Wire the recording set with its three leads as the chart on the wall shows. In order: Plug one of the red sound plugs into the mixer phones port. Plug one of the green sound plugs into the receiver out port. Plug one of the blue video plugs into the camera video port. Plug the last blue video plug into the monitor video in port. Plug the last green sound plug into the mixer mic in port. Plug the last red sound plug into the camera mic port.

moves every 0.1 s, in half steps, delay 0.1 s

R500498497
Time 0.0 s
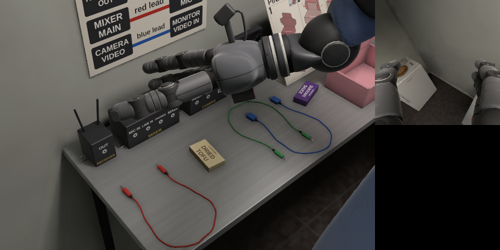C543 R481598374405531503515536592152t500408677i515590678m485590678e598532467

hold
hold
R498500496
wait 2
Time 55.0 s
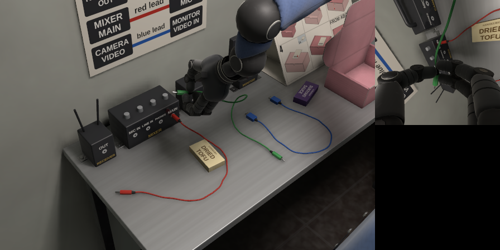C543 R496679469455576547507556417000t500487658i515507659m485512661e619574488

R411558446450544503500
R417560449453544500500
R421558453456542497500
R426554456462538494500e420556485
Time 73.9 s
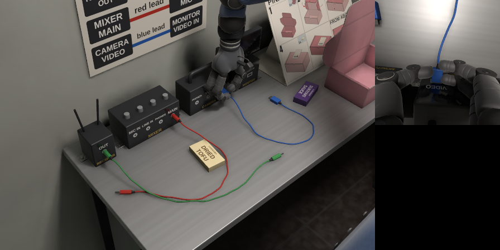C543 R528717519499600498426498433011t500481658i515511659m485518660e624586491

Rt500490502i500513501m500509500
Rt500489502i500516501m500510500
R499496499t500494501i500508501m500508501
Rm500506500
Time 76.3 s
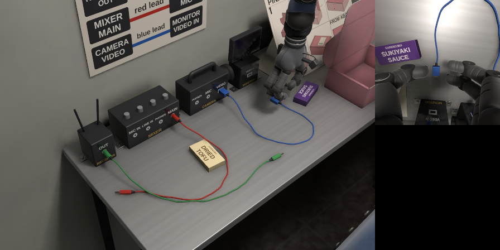C543 R575712516500600499426499433033t500472658i515527660m485527660e669581485

R494518505
R488540514501500499500
R487554515
R485552514503498500500
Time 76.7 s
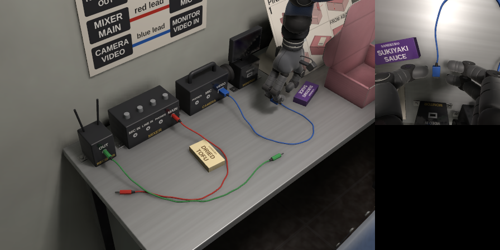C543 R573717518500600499426500433033t500472658i515527660m485527660e666584486

R491544508e490542510
R497530500e508548506
R502514496e508534503
Rm500500501e504516502
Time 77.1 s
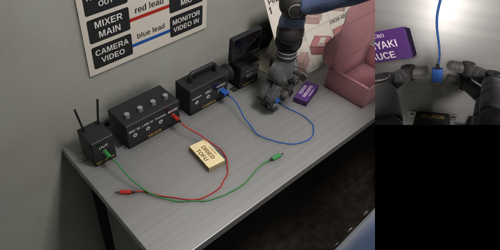C543 R571727520500600500427500432033t500472658i515527659m485527659e663592488

hold
Rt500499501
Rt500503501i500497501m500497501
Rt500504501i500496501m500496501
hold
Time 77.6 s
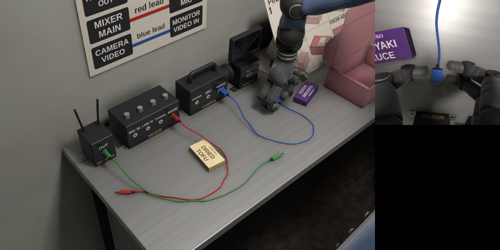C543 R572727520500600500427500432032t500472658i515526659m485526659e664593488

Rt500503501i500496501m500496501
Rt500502501i500496501m500496501
Rt500502501i500496501m500496501
Rt500503501i500496501m500496501
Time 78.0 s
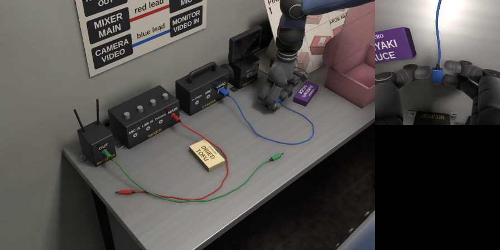C543 R572727520500600501427500432023t500476658i515521659m485521659e664593488

Rt500503501i500496501m500496501
Rt500504500i500496500m500496500
Rt500498500i500495500m500501500
Ri500496500
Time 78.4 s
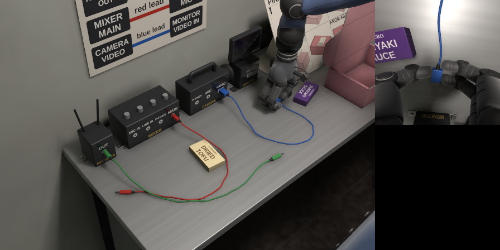C543 R572727520500600501427501432016t500479658i515516660m485518660e664593488

Ri500496501
Ri500496501
hold
Ri500496501
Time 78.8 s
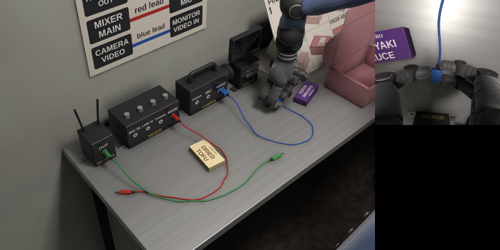C543 R571727520500600500427500432015t500477657i515512659m485518659e664593488

Ri500496501
Rt500501501i500501501
Rt500505500i500499500m500498500
Rt500509497i500496498m500495498
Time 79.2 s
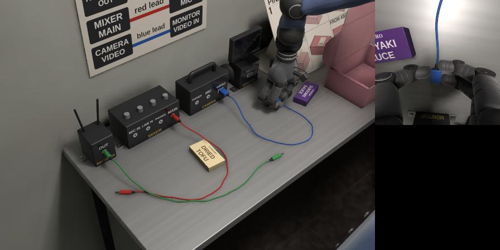C543 R571727520500600500427500432015t500477658i515509659m485518659e664593489

Rt500511496i500494497m500493497
Ri500493497m500492497
hold
hold
R500486497
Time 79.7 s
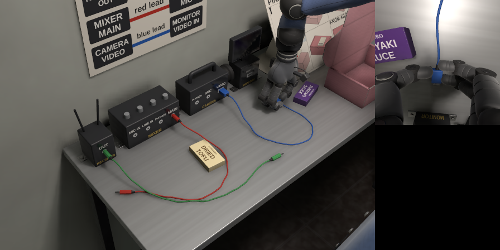C543 R572727520500600500427500432011t500480657i515510659m485518659e664593488

R500468497
R499456499
R499456496
R499474496
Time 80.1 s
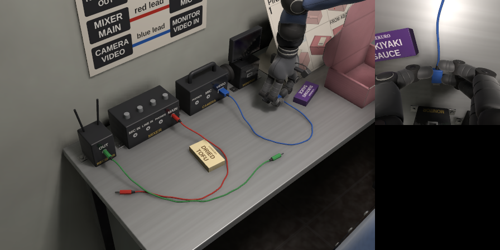C543 R572722520500600501427500432011t500480658i515510660m485518659e665591488

hold
hold
R488496511497502500500
R475492523496504501500
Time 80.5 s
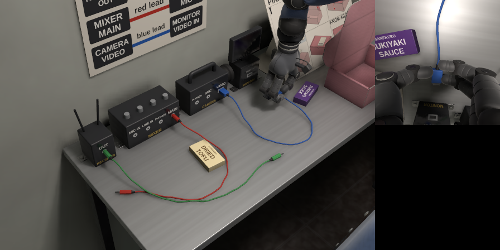C543 R572719520500600500427500432011t500480658i515510660m485518659e665590487

R465492530496506501500e457502510
R463492534496508501500e454502510
R462492535496508501500
R463492534494506503500
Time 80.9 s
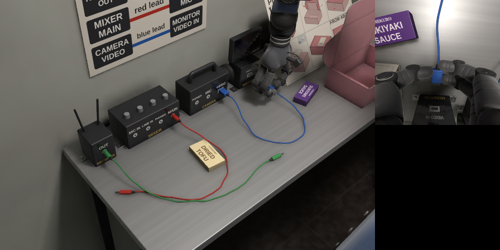C543 R565718527499600497424497435011t500480658i515510660m485518659e658589489

R468492530496506501500
R475492526499506501500
R485494514
hold
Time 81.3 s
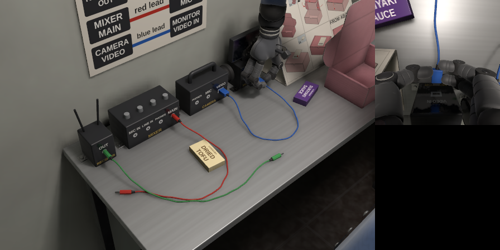C543 R559717534498600493421494439011t500480658i515510660m485518659e650591491

hold
hold
R493490504
R485486511501500501500
